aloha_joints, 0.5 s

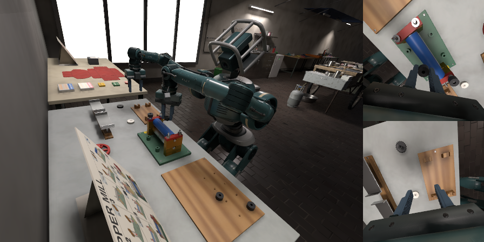R joints 132 66 -115 97 -73 101 -60, 427 -380 160, 0 -1 -100, -100 1 0, 55. L joints 114 11 -94 90 114 -91 120, 409 -20 145, 0 1 -100, 66 -75 0, 26. Torso joints 269. Base. Camera 790 593 522, -53 -70 -48, -82 56 11
[1.993, 0.193, -1.640, 1.576, 1.981, -1.590, 2.093, 0.24, 2.298, 1.154, -2.015, 1.698, -1.270, 1.770, -1.052, 0.50, 0.269, 0.000, 0.000, 0.000]

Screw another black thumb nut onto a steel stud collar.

[2.037, -0.061, -1.666, 1.362, 2.047, -1.551, 2.571, 0.00, 2.299, 1.152, -2.014, 1.697, -1.268, 1.772, -1.052, 0.50, 0.268, 0.000, 0.000, 0.000]
